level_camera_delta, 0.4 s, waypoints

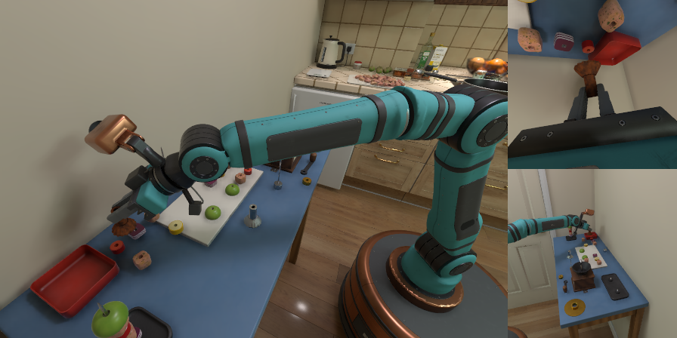R -266 349 323, -81 57 -13, 16 1 -99, 19. Camera 475, 2 59 81, 100 -3 0

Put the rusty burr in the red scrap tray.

R424526424499491500481
